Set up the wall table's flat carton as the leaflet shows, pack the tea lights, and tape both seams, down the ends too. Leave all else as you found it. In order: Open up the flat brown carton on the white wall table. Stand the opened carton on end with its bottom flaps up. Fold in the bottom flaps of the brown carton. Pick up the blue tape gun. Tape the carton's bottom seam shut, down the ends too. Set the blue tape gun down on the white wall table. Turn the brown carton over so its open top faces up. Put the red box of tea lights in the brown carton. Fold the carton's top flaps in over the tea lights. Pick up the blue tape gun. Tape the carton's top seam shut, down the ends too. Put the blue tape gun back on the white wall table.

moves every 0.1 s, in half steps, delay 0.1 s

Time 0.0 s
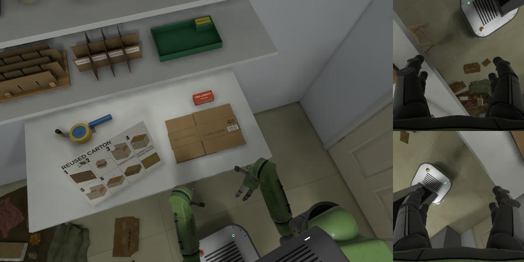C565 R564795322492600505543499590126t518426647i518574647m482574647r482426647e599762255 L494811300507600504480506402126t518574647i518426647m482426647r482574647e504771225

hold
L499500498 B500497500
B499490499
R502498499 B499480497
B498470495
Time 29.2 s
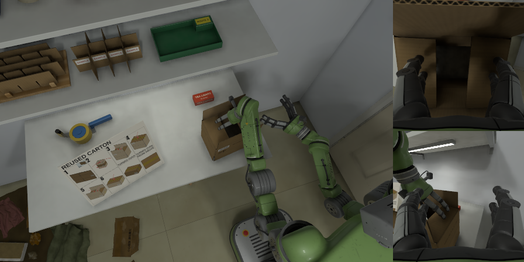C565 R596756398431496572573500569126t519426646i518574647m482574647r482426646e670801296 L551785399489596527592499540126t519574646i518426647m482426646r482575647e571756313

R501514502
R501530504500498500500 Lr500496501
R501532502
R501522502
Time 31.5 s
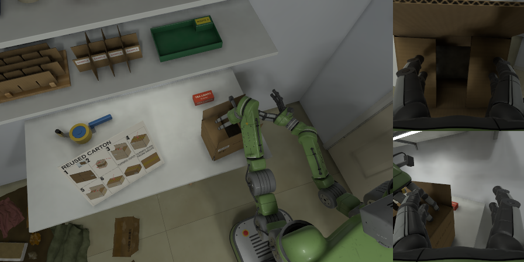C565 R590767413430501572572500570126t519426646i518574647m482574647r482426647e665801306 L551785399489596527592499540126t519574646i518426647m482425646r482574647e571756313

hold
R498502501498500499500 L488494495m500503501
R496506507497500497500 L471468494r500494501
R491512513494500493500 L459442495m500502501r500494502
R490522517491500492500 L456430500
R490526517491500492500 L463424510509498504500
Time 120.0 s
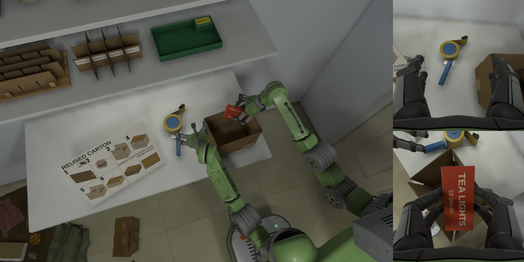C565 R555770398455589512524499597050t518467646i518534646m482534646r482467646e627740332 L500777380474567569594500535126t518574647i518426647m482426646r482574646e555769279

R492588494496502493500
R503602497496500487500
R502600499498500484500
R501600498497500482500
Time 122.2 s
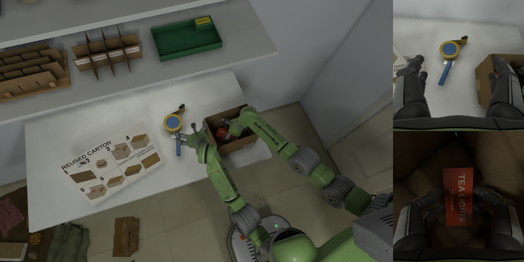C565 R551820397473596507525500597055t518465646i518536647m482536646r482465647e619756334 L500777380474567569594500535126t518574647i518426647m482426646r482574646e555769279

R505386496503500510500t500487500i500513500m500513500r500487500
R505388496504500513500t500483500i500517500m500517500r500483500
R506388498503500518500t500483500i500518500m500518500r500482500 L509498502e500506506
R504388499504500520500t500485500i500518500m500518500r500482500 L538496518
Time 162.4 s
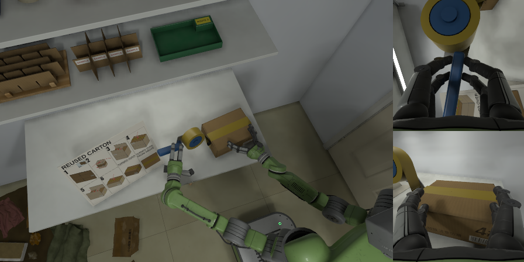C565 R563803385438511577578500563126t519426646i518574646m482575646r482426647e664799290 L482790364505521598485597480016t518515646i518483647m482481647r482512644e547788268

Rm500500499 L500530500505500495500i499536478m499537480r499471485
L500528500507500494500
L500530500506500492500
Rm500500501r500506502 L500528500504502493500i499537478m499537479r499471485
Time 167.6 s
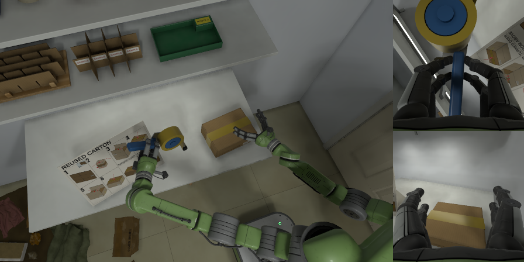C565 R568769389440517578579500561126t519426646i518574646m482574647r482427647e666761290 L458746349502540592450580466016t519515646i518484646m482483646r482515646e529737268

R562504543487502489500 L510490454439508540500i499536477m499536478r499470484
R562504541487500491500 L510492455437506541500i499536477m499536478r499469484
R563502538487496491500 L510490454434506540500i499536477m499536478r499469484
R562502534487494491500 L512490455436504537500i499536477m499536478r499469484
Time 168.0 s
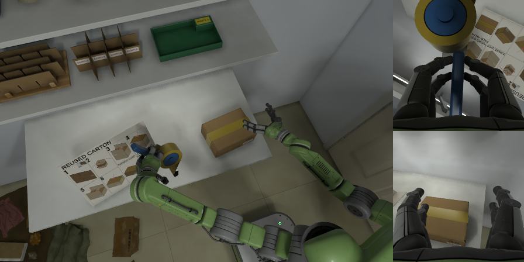C565 R580771398443529577580500560126t519426646i518574646m482574647r482427647e668756291 L459746339489574566430541442016t519515646i518484646m482483646r482515646e531732271

R556502528490494493500 L513488457443504533500i499536477m499536479r499469485
R545502518494494493500 L513488465453502526500i499536477m499536479r499469485
R527500507 L508490479471500515500i499537477m499536479r499469484
R513498501 L505496490i499536477m499535479r499469484
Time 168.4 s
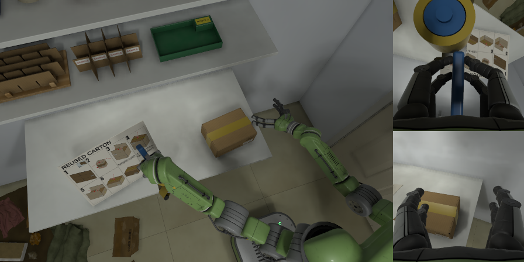C565 R591772404441537572577500563126t519426646i518574646m482574647r482427647e669754293 L460745330470589534423499436016t519515646i518484646m482484646r482515646e535730277

Li499536477m499535479r499468483
Li499536477m499535479r499468483
Li499536477m499535479r499468483
L506494498i499536477m499535479r499468483
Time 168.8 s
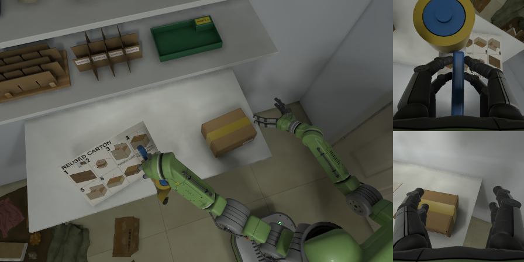C565 R592772404441538571577499564126t519426646i518574646m482574647r482427647e670754293 L460745329468590529424494436016t519515646i518484646m482484645r482515646e536730278

L508494500i499536477m499535479r499468483
R506498498 L508496500i499536477m499535479r499468483
L506496498498500501500i499536477m499535479r499468483
R504498499 Li499536477m499535479r499468483
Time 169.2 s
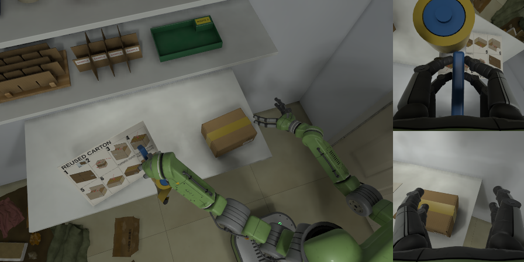C565 R592772404441538571577500564126t519426646i518574646m482574647r482427647e670754293 L460745329468590529424494436016t519515646i518484646m482484645r482515646e536730278

L503496497i499536477m499535479r499468483
hold
R504502499 L504500499
R504514499e499514502 L504510499e499512502
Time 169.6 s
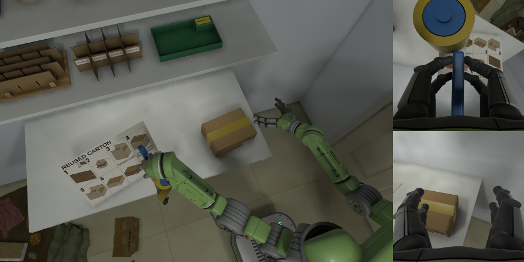C565 R592772404441538571577500564126t519426646i518574646m482574647r482427647e670754293 L460745329468590529424493436016t519515646i518484646m482484645r482515646e536730278

R503532497e499530502 L506528498e498528501
R503548497e498542501 L505544496e500542500
R503550497e499544502 L503546497e498544501
R504546499e499544502 L501542498e498544501
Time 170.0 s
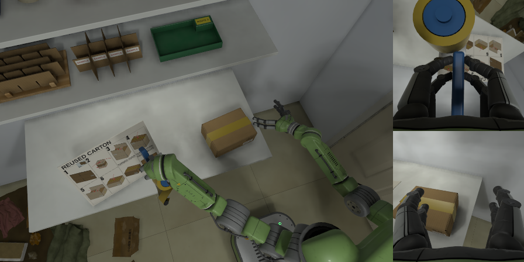C565 R592778404441538571577500564126t519426646i518574646m482574647r482427647e670759293 L461751329468590529424493436016t519515646i518484646m482484645r482515646e537736278

R504540499e499544502 L504538499e497540503
R504540499e499544502 L504536499e497540503
R503540497e499544502 L506538498e497540503
R503534497e499542502 L503530497e497536503
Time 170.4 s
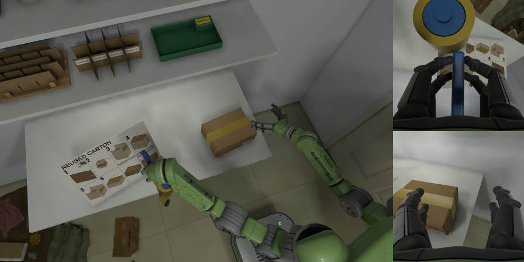C565 R593787404441538571577500564126t519426646i518574646m482574647r482427647e670768293 L460761329468590529424493436016t519515646i518484646m482484645r482515646e537745278

R502520499e497532503 L503518497e495524504
hold
hold
L506494498
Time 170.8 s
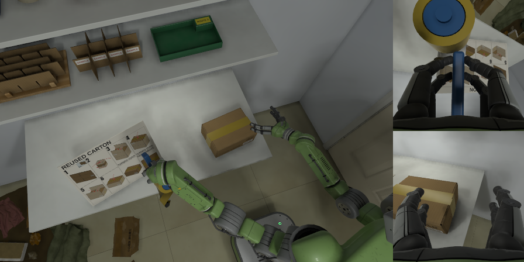C565 R592792404441538571577499564126t519426646i518574646m482574647r482427647e670775293 L460766329468590529424493436016t519516646i518484646m482484645r482515646e536751278

hold
hold
R480500502495498495500 L521490517508502498500
R441502506487496491500 L551480548522504498500
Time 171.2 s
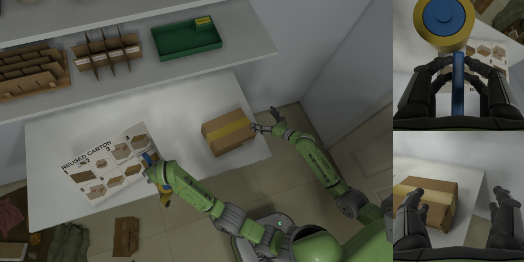C565 R592792404441538571577500564126t519426646i518574646m482574647r482427647e670774293 L460766329468590529424493436016t519516646i518484646m482484645r482515646e536751278

R419502492487496491500 L577472572534506496500
R419504463495500497500 L585470580538508495500
R427506434503502503500 L585466578538508493500
R431506420505500505500 L586464573537508491500
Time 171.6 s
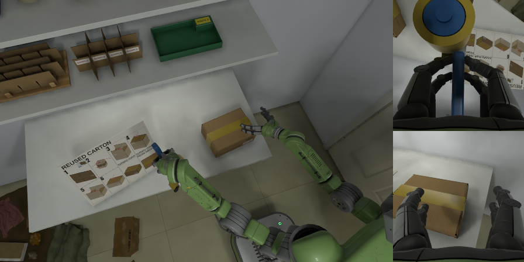C565 R578794402442545568576500565126t519426646i518574646m482574647r482427647e663771299 L473762343470583547421507438016t519516646i518484646m482484645r482515646e543755277

R441508425504500505500 L587464571537508491500
R452514443503504503500 L587466573537508490500
R470528467503504503500 L587472573534508488500
R486540487 L590478574531508485500
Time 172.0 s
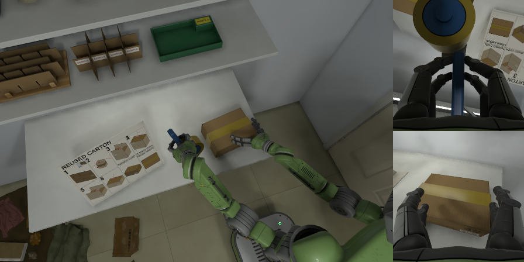C565 R566796388442542570577500563126t519426646i518574646m482574647r482427647e661774294 L490755359477569568419525447016t519516646i518484646m482484645r482515646e550760277

R499546498 L589492570534508480500
R504538499500500500500 L587504564536506473500
R505524496 L570520547537502469500
L543530527534498467500
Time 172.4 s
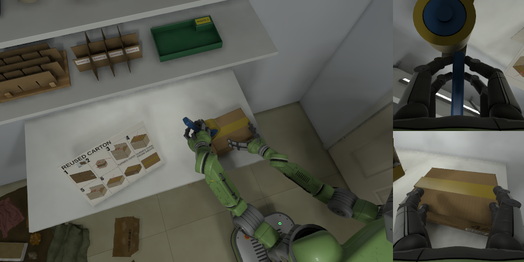C565 R564803387442540571578500563126t519426646i518574646m482574647r482426647e660776294 L507753374488554583422547459016t519516646i518484646m482484645r482515646e557765277

R503518497 L517530510524498474500
Rm500499500r500499500
hold
hold
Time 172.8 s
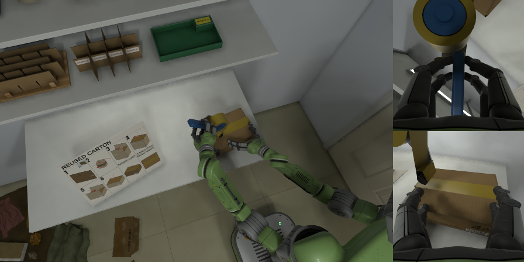C565 R563803386442539571578500563126t519426646i518574646m482575647r482427647e660776294 L513758378495541591431565467015t519516646i518485646m482484645r482515646e561772273

Rm500498500 L502498499501500498500
Rr500498499
L500502500502500499500
L498516501502500506500
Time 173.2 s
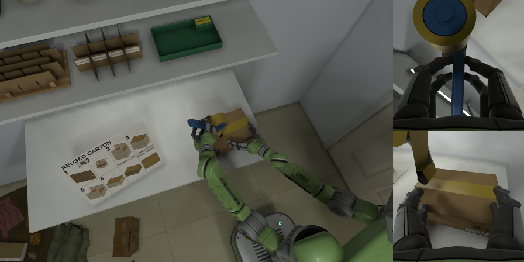C565 R563803387442539571578501563126t519426646i518574646m482575646r482427647e660776294 L513758378495541591431565467015t519516646i518485646m482484645r482515646e561772273

Rm500497501r500498499 L496530501499500513500
L496528501499504519500
L498514499500508523500i499535479m499534480
Rm500497502 L499506496500506515500
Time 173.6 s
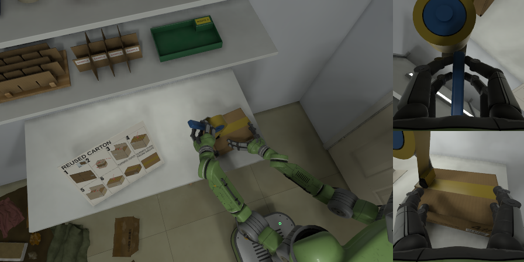C565 R563803387442539571578500563126t519426646i518574646m482575646r482427647e660776294 L512762379492540591425558468015t519516646i518484645m482484645r482516646e563774272

Rm500496502r500497499 L497506497m499532481r499465481
L483506492500502500500
Rm500496502 L471508487501502498500
L462508484501500498500t499476488m500531483
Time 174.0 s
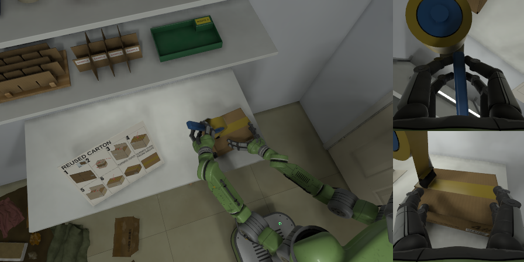C565 R564803387442539571578500563126t519426646i518574646m482575646r482426647e660776294 L511763378493539592421554471015t519516646i518485645m482486644r482517647e562775272

L462508484501500498500
L464506483501500498500
L463508481504500493500
L454514478507494475500
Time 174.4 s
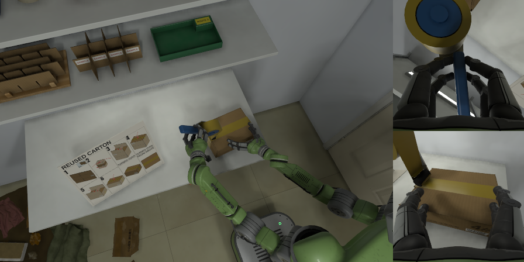C565 R564803387442539572578500563126t519426646i518574646m482574647r482426647e660776294 L504764375495538592423558472015t519516647i518485645m482486644r482518647e559774271

L447522476509492458500t500475488i500534481m500530484r500464480
Rm500496501 L447528476510492455500r500463479
L450534477513494459500
L454544478513496465500i500533481m500533482r500466481
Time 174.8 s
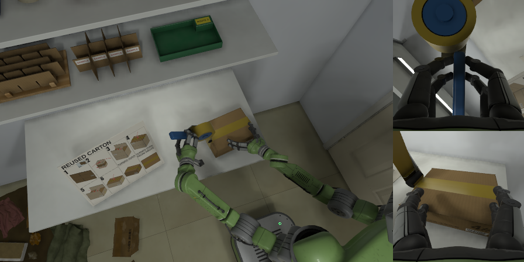C565 R564803387442539572578500563126t519426646i518574646m482574647r482426647e660776294 L494769370500533594440576473016t518517647i518485645m482485645r482516646e554774270

L460550478513498471500
Rr500497499 L470554484512498476500
L480552489512498476500
Rm500495502 L488542493507498475500
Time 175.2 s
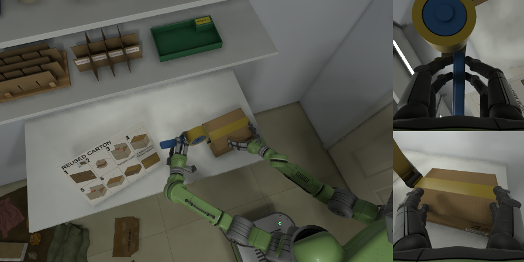C565 R563803387442539571578500563126t519426646i518574646m482575646r482426647e660776294 L485779366504524597458589480016t518517647i518485645m482485646r482516646e549776269

L495530497505498474500
L502516499502494470500
L506506500499494469500m500535480
L507498502500496477500r500469483
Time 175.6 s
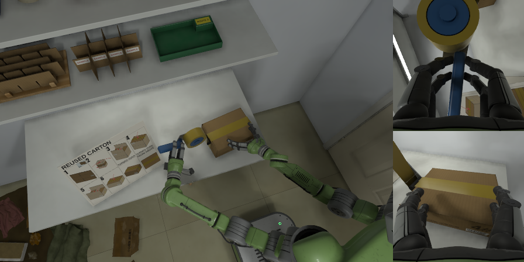C565 R563803387442539571578500563126t519426646i518574646m482575646r482427647e660776294 L483786365506520598474595482016t518517647i518485646m482483647r482514645e548777268

L507500502
Rm500494502 L505508503504500493500m499538478r499472485
Rm500493502r500496498 L502520501504500493500
Rm500493503 L500524500505500490500i499535479m499538478r499473486
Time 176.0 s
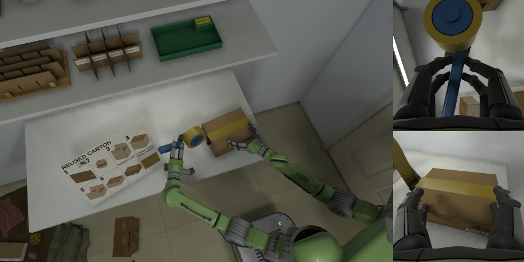C565 R563803386442539571578500563126t519426646i518574646m482575646r482427647e660776294 L483787365506520598483597481016t517516646i518484646m482481647r482512644e548777268

L502524499505500490500
L502522499504500491500
Rm500493503 L504522501504500491500
Rr500496499 L504520501
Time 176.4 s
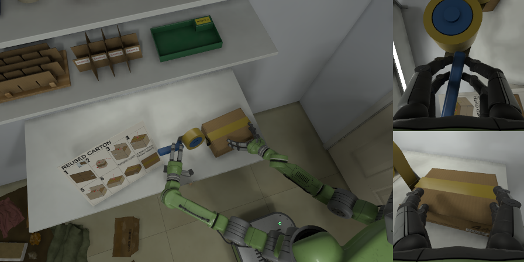C565 R563803387442539572578500563126t519426646i518574646m482575646r482426646e660776294 L482792364507518598486597483016t517516646i518484646m482481647r482512644e547777268

L504518501504500493500i499535478m499538477r499473486
L503514503
Rm500493502 L503512503i499535479m499539477r499473487
L505514503504500493500
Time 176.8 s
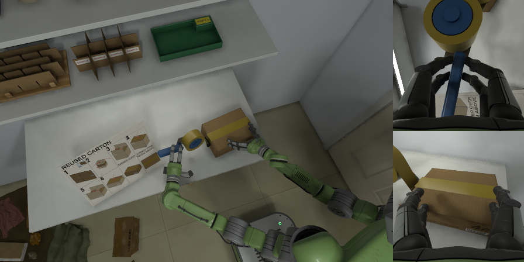C565 R564803387442539572578500563126t519426646i518574646m482574647r482426647e660776294 L482796364507517598488598484016t517516646i518485646m482481647r482512644e546778268

Rr500496498 L504514501
L504514501t502475488i499535478m499539477r499473487
L504514501503500495500i499535478m499539477r499473487
L505514503504500493500i499535478m499539476r499473487
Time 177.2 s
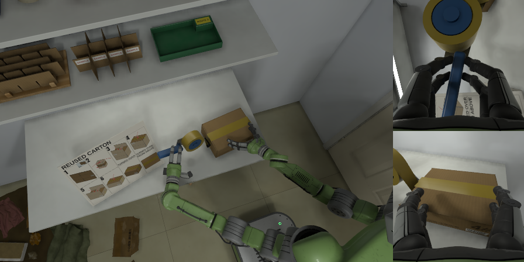C565 R564803387442539572578500563126t519426646i518574646m482574646r482426647e660776294 L481799364508516598489598485016t518516646i518485646m482481647r482513645e545778269

L505514503i499535478m499539476r499473487
L505514503i499535478m499539476r499473487
L504514501505500495500i499535478m499539476r499474487
L506516500i499535478m499539476r498473487
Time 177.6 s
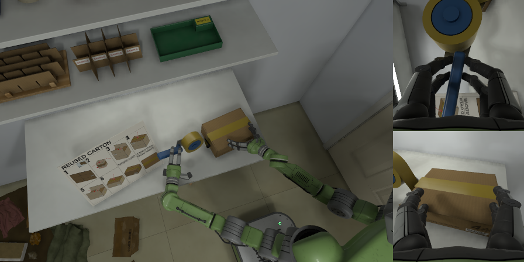C565 R563803387442539572578500563126t519426646i518574646m482574646r482426647e660776294 L481802364508515599490598486016t518516646i518485646m482481647r482513645e544778269

L506516500502500493500i499535478m499539476r498473487
L505512503502500493500i499535478m499539476r498474487
L505512503i499535478m499539476r498474487
Rr500497499 L505508503i499535478m499539476r498474487
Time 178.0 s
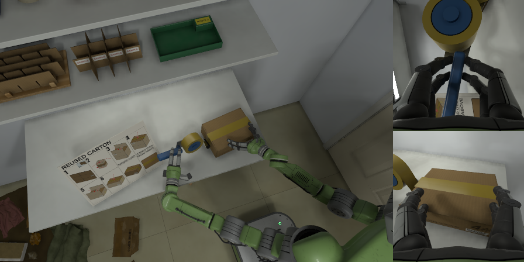C565 R564803387442539572578500563126t519426646i518574646m482574646r482426646e660776294 L480806364508514599492599487016t518516646i518485646m482481647r482513645e543779269

L502498499504500499500i498535478m498539476r498474488
L483478490502502516500i498535478m498539476r498474488
Rm500493503 L459456481501504531500i498535478m498539476r498474487
L435430471497504534500i498535478m498538476r498471485
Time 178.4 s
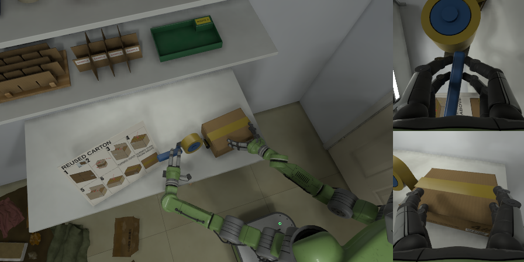C565 R564803387443539572578500562126t519426646i518574646m482574647r482425647e660776294 L479806363508514599488598487016t518516646i518485646m482483646r482514646e542778269

L427420463494502529500i498535479m498537477r498470485
Rr500498499 L420410461493500525500i498534479m498537477r498470485
L426412461486502523500i498534479m498537477r498470485
L455426459470510525500i498534479m498537477r498470485
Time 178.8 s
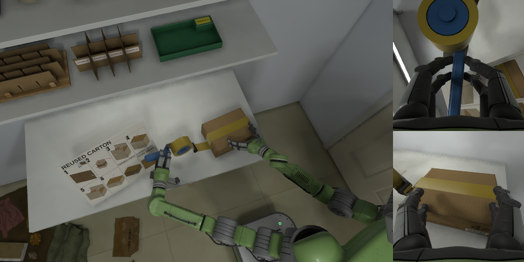C565 R564803387443539572578500562126t519426646i518574646m482574647r482426647e660776294 L465791356506520598465592483016t519516646i518485646m482483646r482515646e533771268

Rm500493502 L485444456453516530500i498534479m498537477r498470485
Rm500493502 L501456454443516533500i498535479m498537477r498470485
L505454453439514534500i498534479m498537477r498470485
Rr500498499 L507454452437512535500i498534479m498537477r498470485
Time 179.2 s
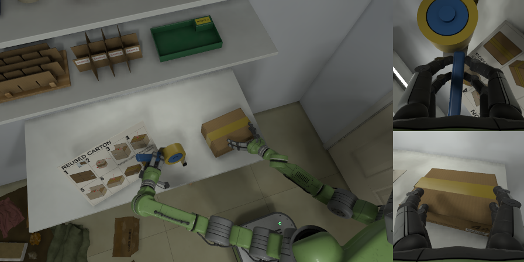C565 R564803387443539572578500562126t519426646i518574646m482574647r482426646e660776294 L459780347507549587445575463016t519516646i518485646m482483646r482515646e527761269

L510454454435510535500i498534479m499537477r498470485
L512454455436510537500i498535479m499537477r498470485
L512456455437508535500i498535479m499537477r498470485
L511458459444506531500i498535479m499536477r498470485
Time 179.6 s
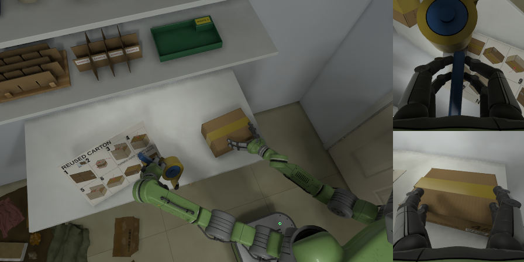C565 R564803387443539572578500562126t519426646i518574646m482574647r482426646e660776294 L459772336495582557427536442016t519516646i518485646m482483646r482515646e528752273

L512466468453504524500i499535479m499536477r498470485
L510482483473502514500i499535479m499536478r498470485
L505494495i499535479m499536478r498469485
Li499535479m499535479r498469485
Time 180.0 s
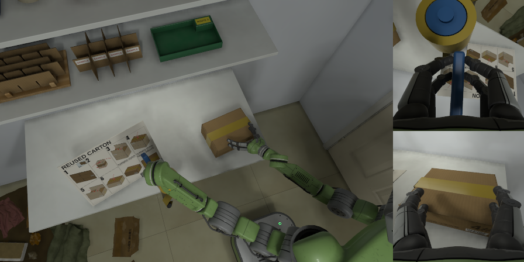C565 R564803387443539572578500562126t519426646i518574646m482574647r482425646e660776294 L461766329480593530422503438016t519516646i518485646m482484645r482515646e531748279

Rr500499499 L502498499i499534479m499535479r498469485
Rr500499499 L504498499498502499500i499535479m499535479r498469485
Rr500499500 L504496499i499535479m499535479r499469485
R505512496 L504490501i499535479m499535479r499469485
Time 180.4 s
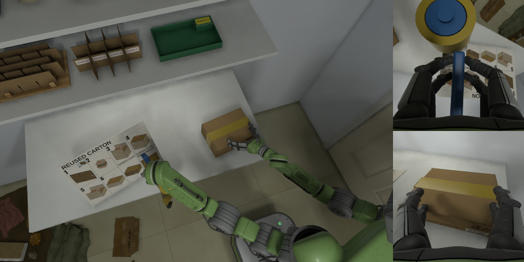C565 R563803387443539572578500562126t519426646i518574646m482574646r482426646e660776294 L461766329480594529421502438016t519516646i518485646m482484645r482516646e531748279

R505500496e500484500 L502478501499500498500i499535479m499535479r499469485e498478501
R505480496e500466500 L502462499i499535479m499535479r499469485e500460500
R503458497e500450500 L501446498i499535479m499535479r499469485e500446500
R503440497m500502499r500501500e498448501 L505438496i499535479m499535479r499469485e498442501
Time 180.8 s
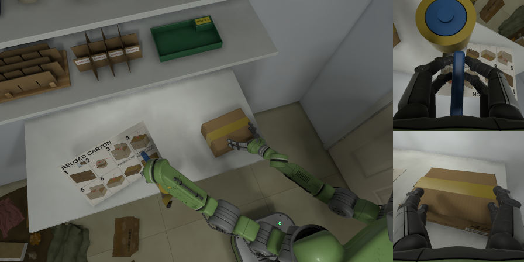C565 R564802387443541571578500563126t519426646i518574646m482569648r482425646e661773294 L460763329480594528421502439016t519516646i518485646m482484645r482516646e531744279

R505436496m500505498e499448502 L507434496i499535479m499535479r499469485e499442502
R505444496m500506498e499450502 L505442496i499535479m499535479r499469484e499446502
R504450499e497450503 L504448499i499535479m499535479r499469484e499450502
R502460499e497454503 L502458499i499535479m499535479r499469484e500456500
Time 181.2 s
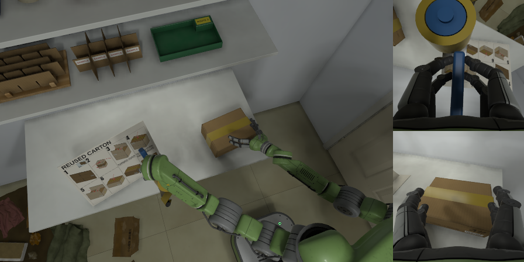C565 R564790386443541571578500563126t519426646i518574646m482572647r482426646e661763294 L461751329480594529421502439016t519516646i518485646m482484645r482516646e531733279

R502472499e497464503 L504470499i499535479m499535479r499469485e500468500
Li499535479m499535479r499469484e500484500
Li499535479m499535479r499469484
R504498499
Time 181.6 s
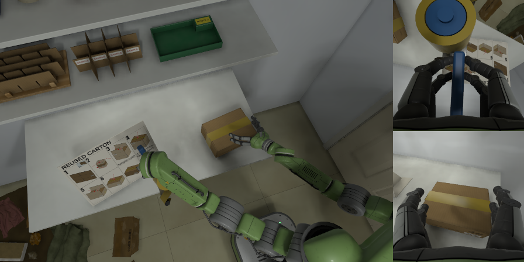C565 R564785386443541571578500563126t519426646i518574646m482574647r482426646e661755294 L460745329480594528421502439016t519516646i518485646m482484645r482516646e531726279

hold
hold
R527482530491500492500 L495492491476492519500
R553468560484498486500 L489490484453486539500
R573466579481496485500 L489488484440482551500
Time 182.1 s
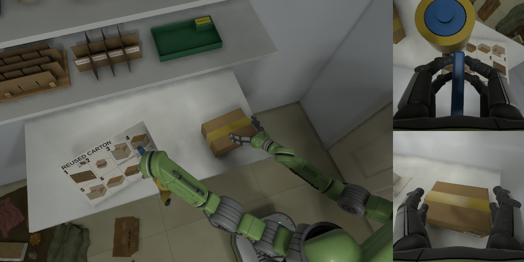C565 R565784388444543570578500563126t519426646i518574646m482574647r482426646e661754295 L460746328476594523422496437016t519516646i518485646m482484645r482516646e532727280

R583480580484496486500 L491490482438480551500
R591484578487496489500 L492490479438480551500
R594484573489496491500 L493490475438482551500
R598486566494496493500 L494490471436484552500i499535479m499534480r499468484
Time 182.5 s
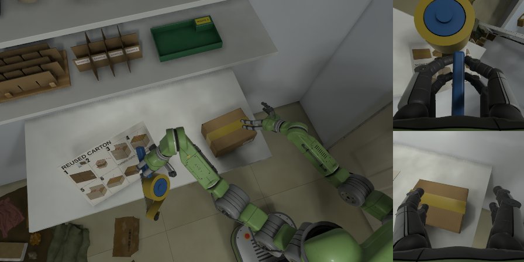C565 R581779405446556563576500565126t519426646i518574646m482574647r482426646e661748303 L456744324445581480441446441016t519516647i518485646m482485645r482516646e538734291

R601486561497494497500 L493488469436486552500
R607488555498494501500 L495490468436490554500
R608488550501496504500 L496490470438492553500i499535479m499533480r499467483
R597492541503496503500 L497494474444496545500
